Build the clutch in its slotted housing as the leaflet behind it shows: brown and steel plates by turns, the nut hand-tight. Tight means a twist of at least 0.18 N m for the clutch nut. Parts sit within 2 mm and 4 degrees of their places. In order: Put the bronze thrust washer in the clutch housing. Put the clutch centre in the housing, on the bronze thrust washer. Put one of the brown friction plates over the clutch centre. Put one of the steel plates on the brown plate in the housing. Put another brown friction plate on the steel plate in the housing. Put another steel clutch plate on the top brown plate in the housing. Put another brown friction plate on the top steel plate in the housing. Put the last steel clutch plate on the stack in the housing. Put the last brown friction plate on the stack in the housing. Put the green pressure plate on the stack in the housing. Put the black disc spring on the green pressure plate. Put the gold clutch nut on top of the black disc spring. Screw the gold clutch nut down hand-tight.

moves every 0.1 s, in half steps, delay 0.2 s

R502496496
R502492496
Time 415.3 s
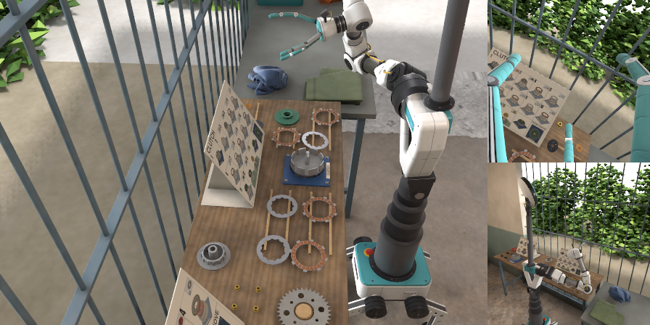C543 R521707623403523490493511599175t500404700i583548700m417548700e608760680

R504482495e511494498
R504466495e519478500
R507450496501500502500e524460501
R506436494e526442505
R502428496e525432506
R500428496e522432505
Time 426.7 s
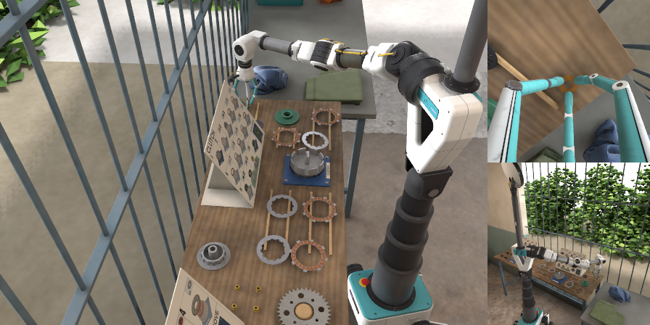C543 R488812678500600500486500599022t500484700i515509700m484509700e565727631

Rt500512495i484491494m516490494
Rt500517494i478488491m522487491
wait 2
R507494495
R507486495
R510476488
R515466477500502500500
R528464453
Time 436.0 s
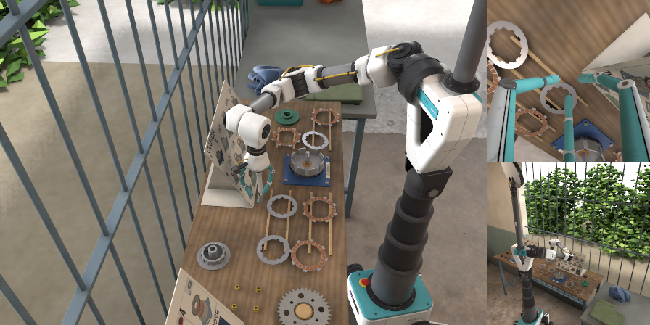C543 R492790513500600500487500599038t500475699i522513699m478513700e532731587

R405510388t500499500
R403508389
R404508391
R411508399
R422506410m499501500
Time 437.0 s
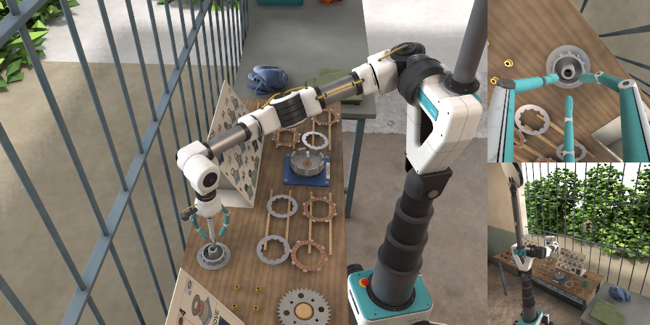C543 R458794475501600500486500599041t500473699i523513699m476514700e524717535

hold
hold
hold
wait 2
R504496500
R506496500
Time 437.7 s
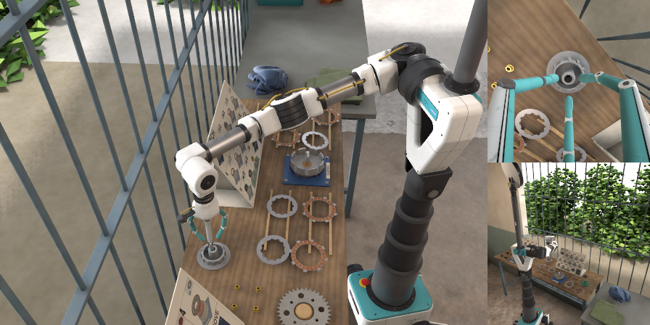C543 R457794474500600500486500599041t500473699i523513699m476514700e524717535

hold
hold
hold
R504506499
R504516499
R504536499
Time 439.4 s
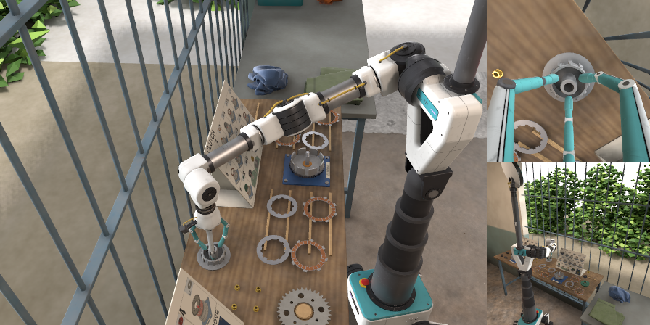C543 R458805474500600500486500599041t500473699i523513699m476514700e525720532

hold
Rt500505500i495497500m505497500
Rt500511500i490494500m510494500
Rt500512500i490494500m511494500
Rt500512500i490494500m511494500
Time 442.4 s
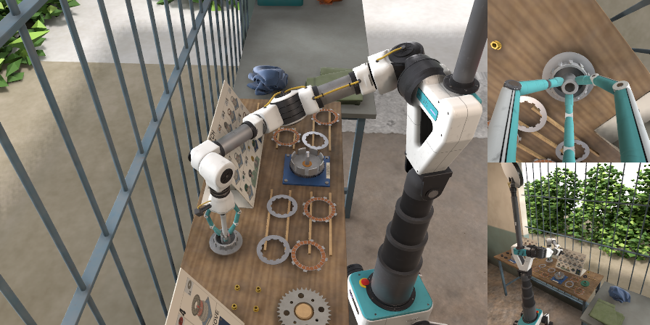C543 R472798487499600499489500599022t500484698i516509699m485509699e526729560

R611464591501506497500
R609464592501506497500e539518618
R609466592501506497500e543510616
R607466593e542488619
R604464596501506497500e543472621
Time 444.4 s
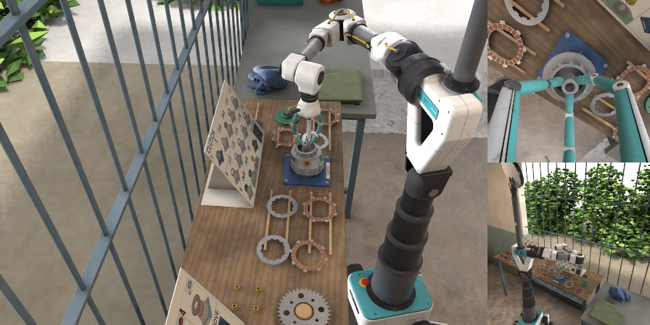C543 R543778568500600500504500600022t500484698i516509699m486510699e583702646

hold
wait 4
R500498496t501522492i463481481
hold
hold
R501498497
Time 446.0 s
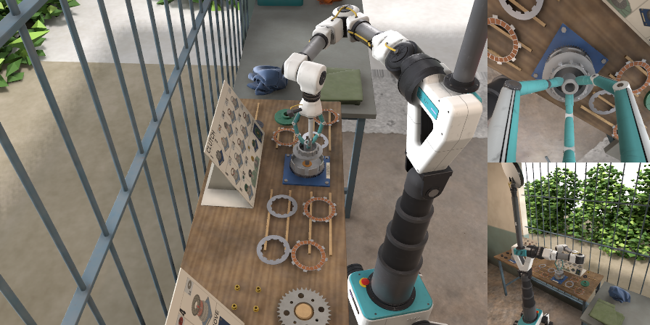C543 R544781569499600502506498600022t500484698i516510699m485510699e584702646

R501532497501500502500
R501542497
R503546497
R503546497
R504542499
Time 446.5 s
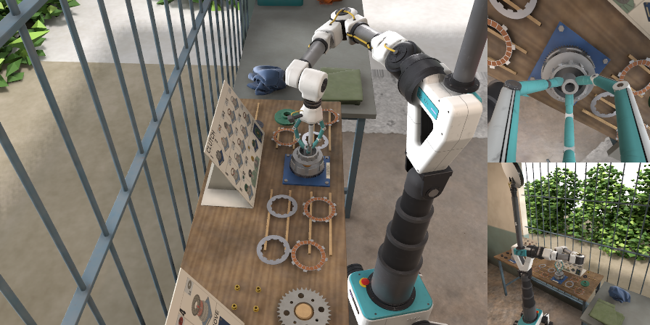C543 R544787569498600503507497600022t500484698i516510699m485510699e583705646

R501534497
R502524499t501521493
R503514497
hold
hold
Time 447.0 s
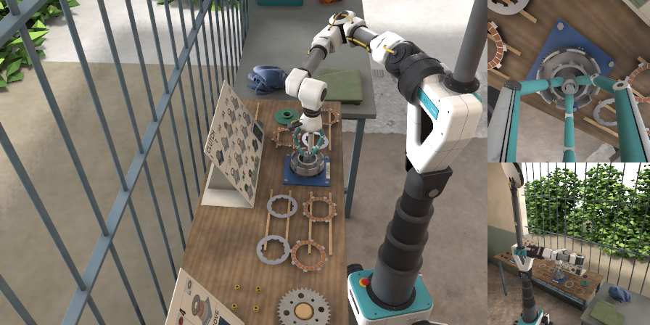C543 R544796569498600503507497600022t500484698i516510699m485509699e583707645

hold
Rt501511497i480489492m517492494
Rt500499500i500500501m500500501
Ri501500500m499500500
Rt500498500i501501500m499501500
Rt500498500i501501499m499501499
Rt500497500i501501500m498501500
Rt500493501i506503500m494503500
Ri505502500
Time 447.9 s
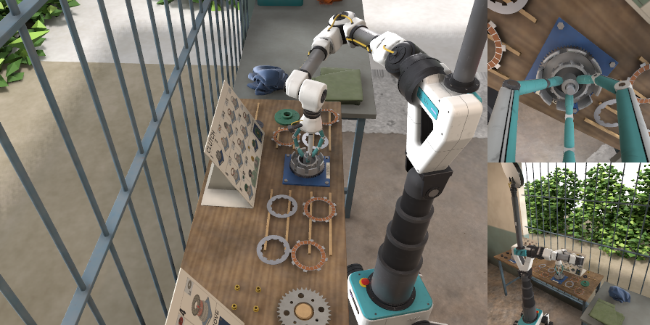C543 R544796569498600503507497600028t500481699i519511700m483511699e583707645

Rt500495500m495502500
Rt500498500
hold
Rt500499500
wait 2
R502488499
R502476499t500497500i502501500m498501500
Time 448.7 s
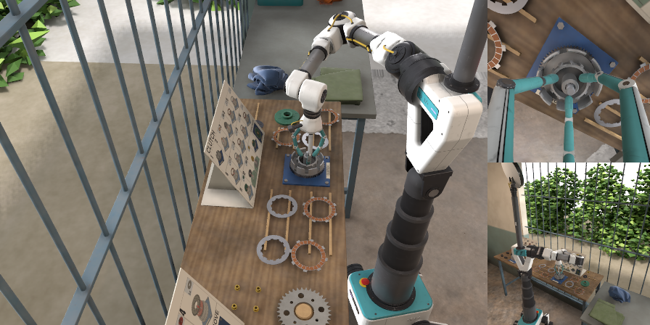C543 R544796569498600503507497600042t500473699i524514700m476514699e583707645

R500456504
R499444509i503502500m497501500
R494442519t500496500i504503500m496502500
R492448529t500497500i503502500
R487464539499500498500t500494500i506503500m494503500
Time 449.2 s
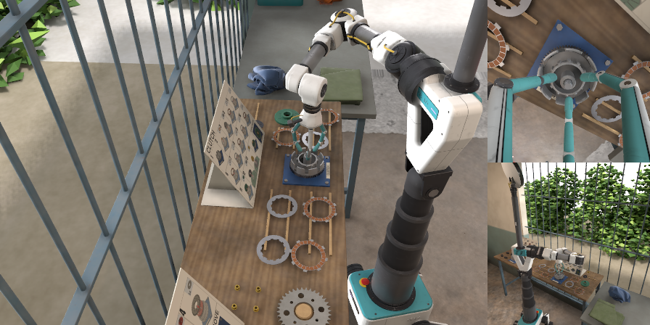C543 R543789571498600503507497600049t500469699i527516700m473515699e585703647

R486480548t500498500i502501500m498502500
R483494551499502498500t500494500i505503500m495503500
R483502553t500497500i502501500m498502500
R483510553t500496500i503502500m496502500
R482516554i502501500
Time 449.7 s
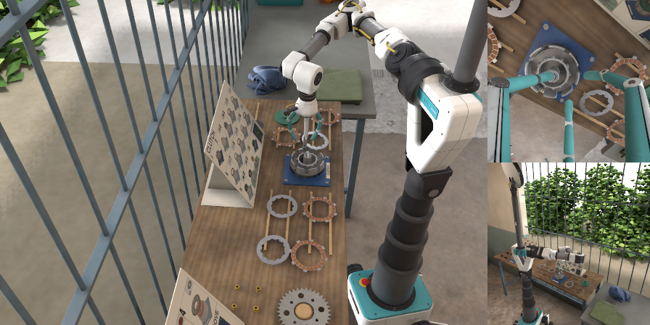C543 R540785580499600502508498600063t500461699i533519700m467519699e591696649

R484516549t500495500i505503500m495502500
R486516544t500497500i503502500m498501500
R489514538498500501500t500493500i506504500m494504500
R489514538t500498500i502501500m498502500
R487514541t500493500i506503500m493504500
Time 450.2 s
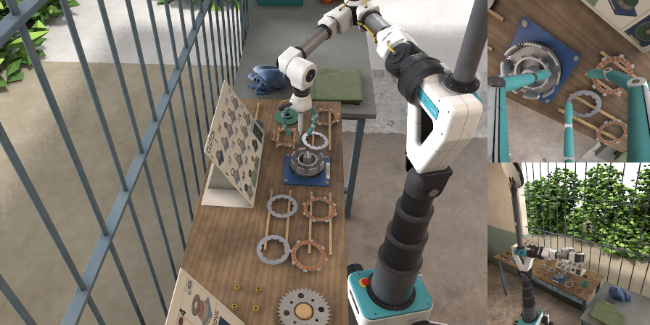C543 R537788590499600502508498600074t500456699i537522700m463521699e596691650

R486516544t500498500i502501500m498501500
R486516548500502500500t500493500i507504500m493504500
R485518551t500498500i502501500m498501500
R483520553t500493500i507504500m494503500
R482520556500500500500t500498500i502501500m498501500
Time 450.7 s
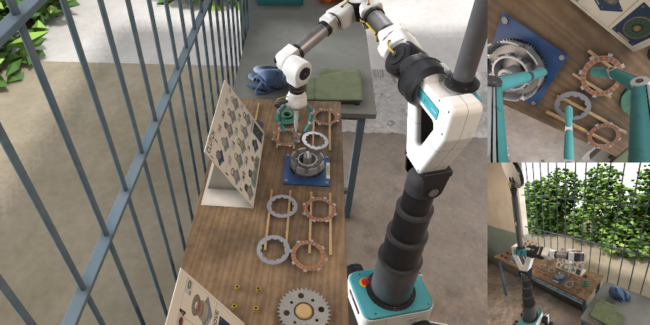C543 R534792599499600501509499600090t500448699i545526700m455526699e599687650

R481522558t500493500i507504500m494504500
R482522560499500498500t500498500i502501500m498501500
R482522560t500493500i506504500m494504500
R481520558t500498500i502501500m498501500
R484518549t500493500i506504500m493504500
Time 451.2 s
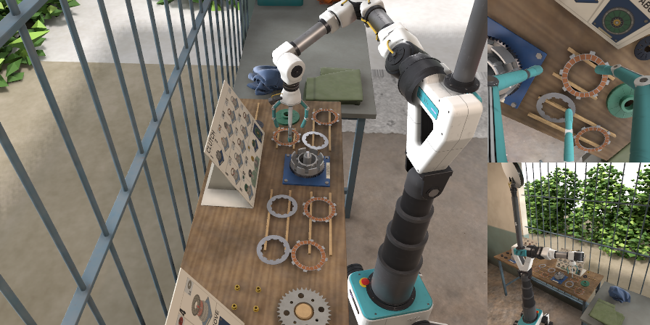C543 R530797611500600501509499600103t500442699i550529700m450529699e600686651

R489514538t500492500i507504500m493504500
R495508521
R499502509
R501498502498502501500
Rm499500500
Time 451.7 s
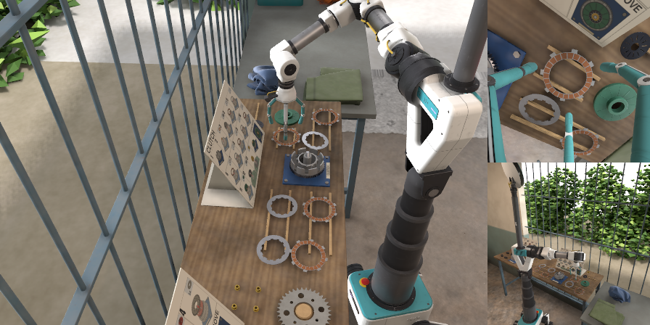C543 R527800619500600500509500600123t500432699i559534700m442534700e600686651

hold
hold
hold
R503508497
R503520497
R503540497
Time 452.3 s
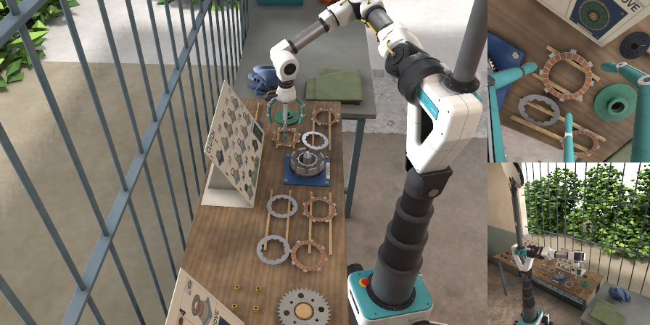C543 R527800619500600499510501600123t500432699i559534700m441534700e600686651

R501554497
R501554497
R501546497
R503532497
R501522497
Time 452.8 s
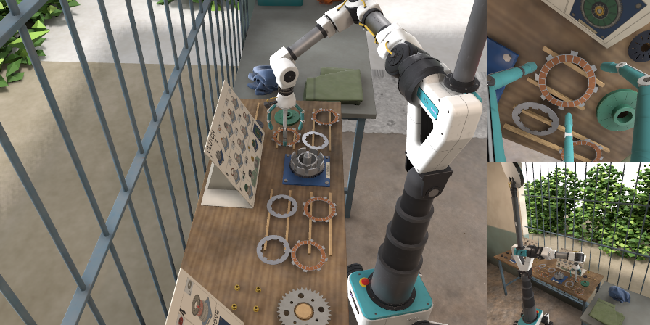C543 R527809619500600499510501600123t500432699i559534700m441534700e597691650

hold
hold
Ri501500500
hold
hold
Rt500506500i496497500m505497500
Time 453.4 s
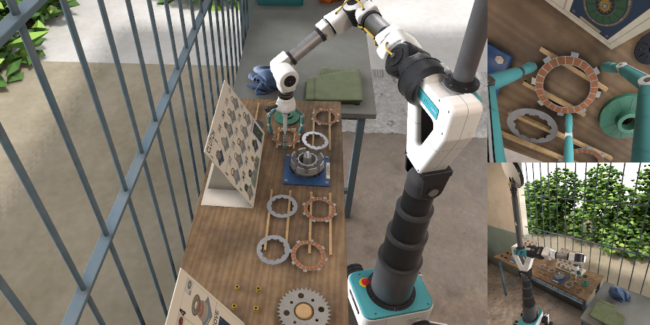C543 R527812619500600500510500600123t500432699i558534700m441534700e596692650

Rt500512500i491494500m510495500
Rt500512500i490494500m511494500
R503500497t500502500i497499500m503499500
Ri498499500m502499500
hold
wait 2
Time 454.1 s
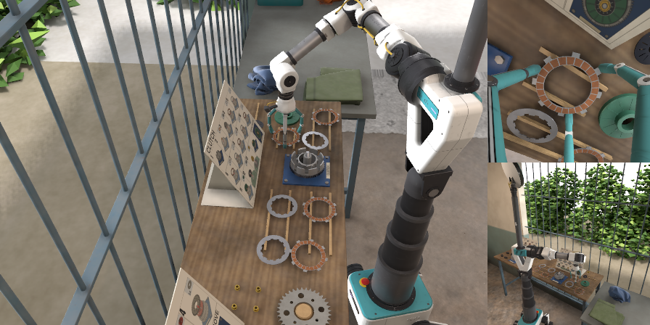C543 R527812619500600500510500600112t500439699i555532699m446532699e596692650

R503492497
R503480497m501498500
R504462494500500500500
R506444487
R515434465500506500500
R522428438500512500500i499499500
R529430412500518500500
R534432396500522500500m502500500
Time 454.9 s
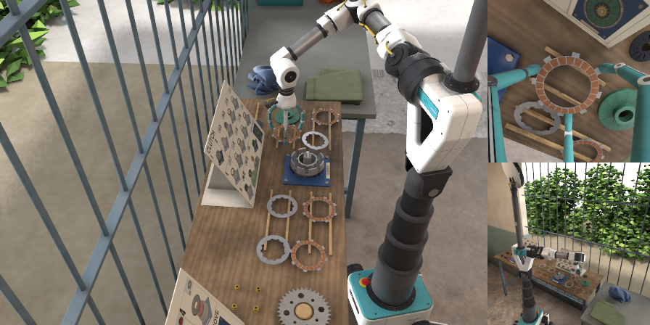C543 R528804616500600500511500599112t500439699i555531699m445531699e599688650

R537434386500526500500
R540438383500528500500
R538446390499524498500
R535456399499516498500
R530470414499512498500
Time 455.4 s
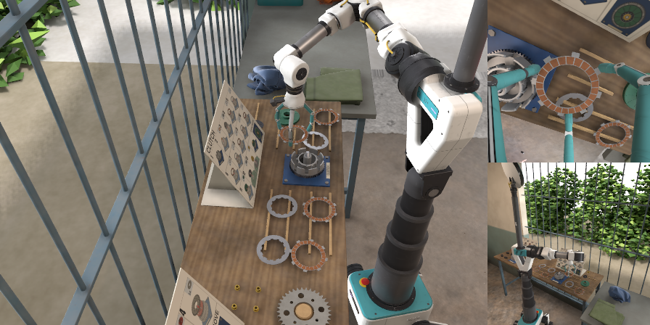C543 R534791596499600500527500596112t500439699i555531699m446531699e597689650

R526482426500510500500
R522494438500508500500m501498500
R518504446500506500500
R519518448499508498500
R520526446500512500500
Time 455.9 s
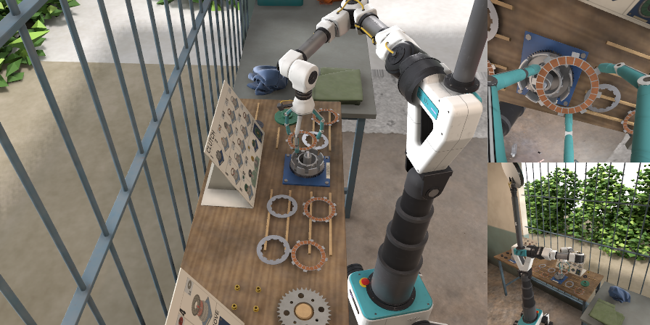C543 R540787580500600500535500594112t500439699i555531699m445531699e591697649

R520528450500512500500m502500500
R515522460
R510514475500504500500
R506506487
hold
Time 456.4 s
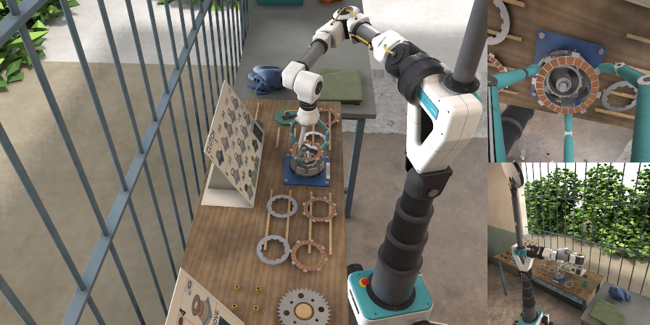C543 R543792571500600500541500591112t500439699i555531699m445531699e585705646

hold
hold
R502502499500502500500
R502508499
R502512499
R501514497
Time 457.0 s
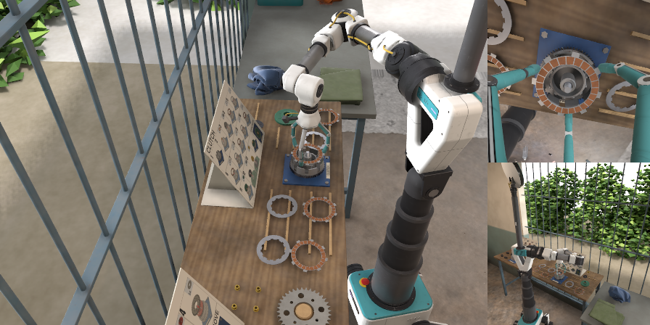C543 R543793570500600500542500591112t500439699i555531699m446531699e585706646

R501514497
R503512497
hold
hold
Rm501498500
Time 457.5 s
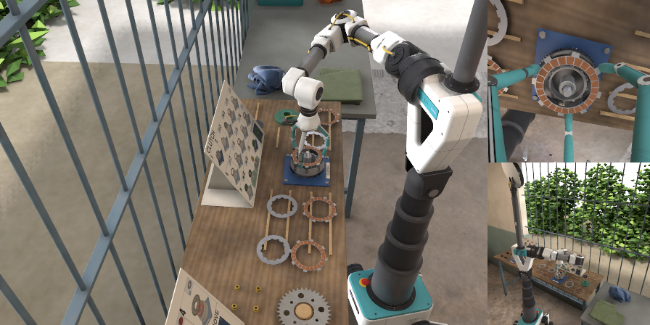C543 R543796570500600500542500591112t500439699i555531699m446531699e584707646

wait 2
Ri499500500m501500500
Rt500501500i501500500m500501500
Rt500499500m499501500
Rt500498500i502501500
Rt500497500i502501500m498501500
Rt500496500i503502500m497502500
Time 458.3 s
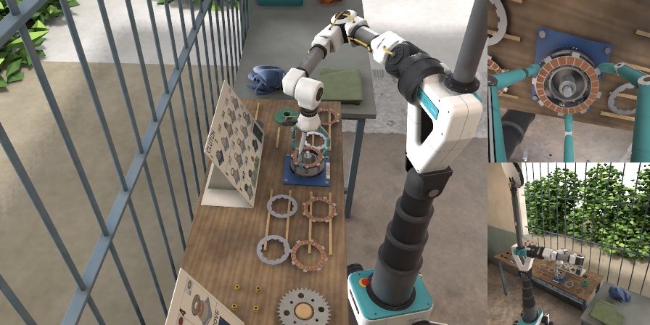C543 R543796570500600500542500591113t500439699i556531699m445532699e584707646

Rt500492500i505504500m494504500
Ri504503500
Rm497502500
hold
hold
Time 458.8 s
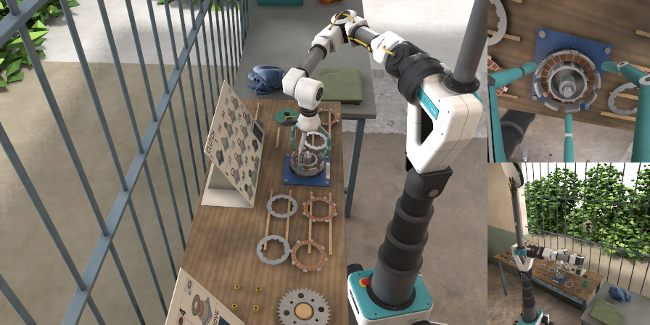C543 R543796570500600500542500591128t500430699i561535699m439535699e584707646

hold
R500488496
R498478490t500501500i499500500m501500500e499486503
R487472471500494500500
R474474448500486500500i498499500m502499500
R457484418500476500500t500501500i499499500
R444496395500470500500t500502500i498499500m502498500
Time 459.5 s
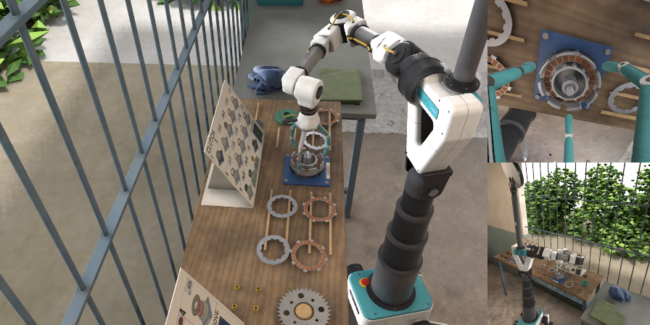C543 R541793567500600500540500592127t500430699i560535699m439535699e581708644

R436506379501466502500t500501500i499499500m501499500
R433514371501464502500t500501500m502499500
R433518371501464502500t500501500i499499500m501500500
R434522373501464502500t500502500i498499500m502499500
R440524384500466500500i499499500m501500500
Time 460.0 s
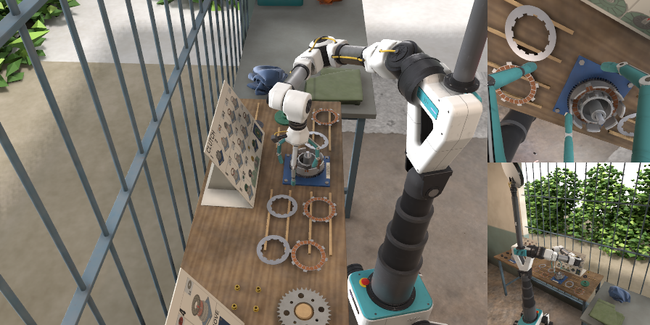C543 R528794544500600500518500598123t500432699i559534699m442534699e559727627

R446524396501470502500
R460520421501476502500
R473514446499484503500
R487508471
R495502487498496501500
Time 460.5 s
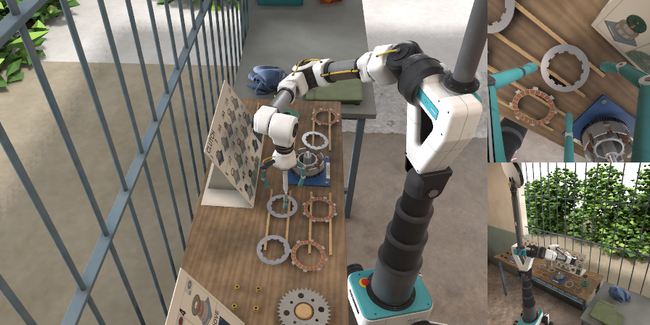C543 R518799525500600501498499600120t500433699i558533699m443534699e546734608

hold
hold
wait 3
R502508499
R502520499
R503542501
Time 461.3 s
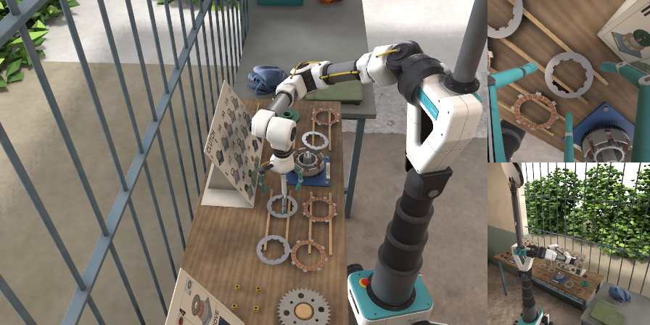C543 R517799523500600500497500600120t500433699i558533699m443534699e545735607

R504556500
R504556499
R504546499
R502532499
R502522499
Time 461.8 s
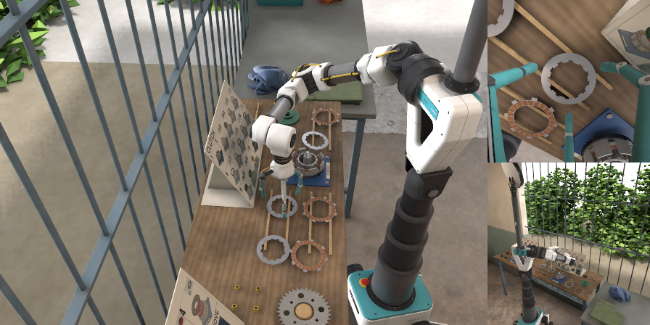C543 R517808524501600500497500600120t500433699i558533699m443534699e547738607

R502512499
hold
hold
hold
hold
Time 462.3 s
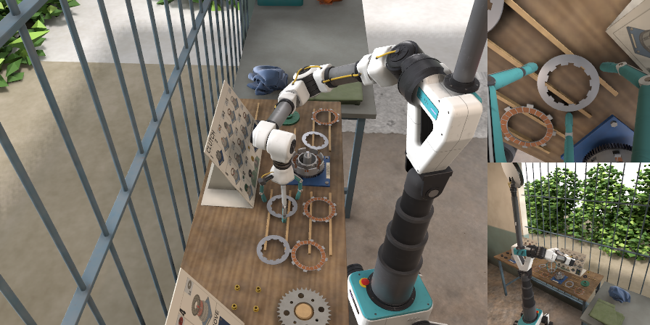C543 R517812524500600500497500600120t500433699i558533699m443534699e548739607

Rt500503500i496498500m503497500
Rt500509500i491495500m508495500
Rt500502501i497499501m502498501
Rt500503500i496498501m505498501
Rt500503500i496498501m504498501
hold
Ri496498500
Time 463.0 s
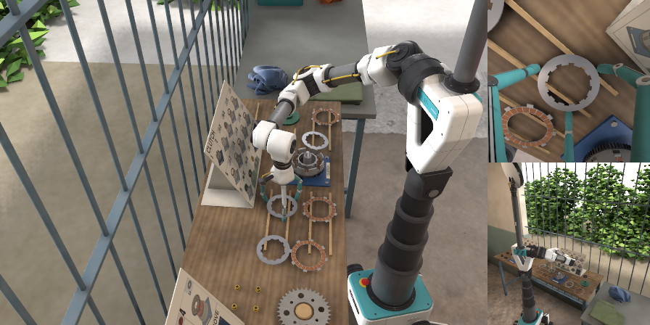C543 R517812524500600500497500600108t500440699i553530700m448530700e548739607

Ri496498500m504498500
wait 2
R503492497
R504480499t500502500
R507460506m503498500
R514444520
R530432546500502500500
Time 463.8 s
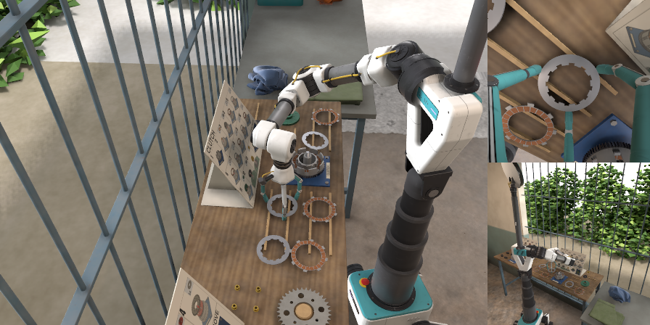C543 R517810524500600500497500600105t500441699i552530700m449530700e548738607

R545426571500504500500
R558424592
R564424602502506499500
R568428607
R568436609502506499500
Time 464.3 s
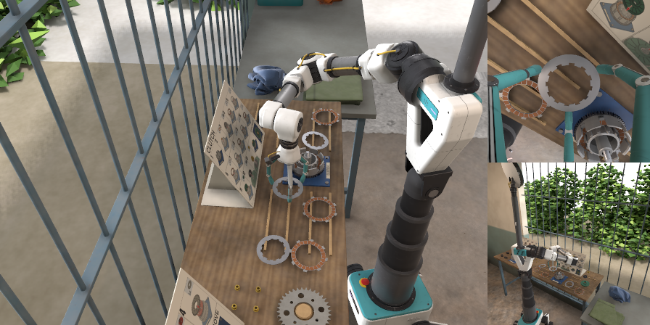C543 R525796538500600499499501600105t500441699i552530700m449530700e555729622

R569450611
R568466609500504500500
R562494598499504498500
R555516584
R540528562501504497500
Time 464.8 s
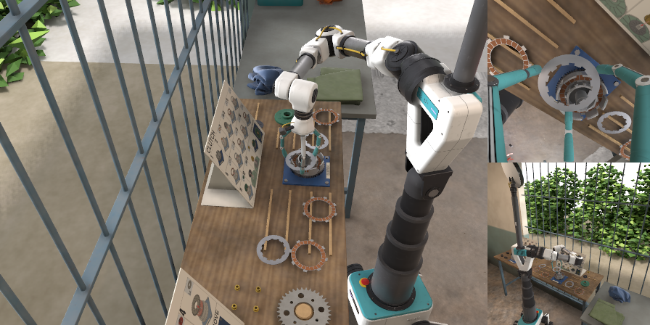C543 R538787560499600500502500600105t500441699i551530700m449530700e575712641

R528526541
R516516520
Ri498498500
hold
hold
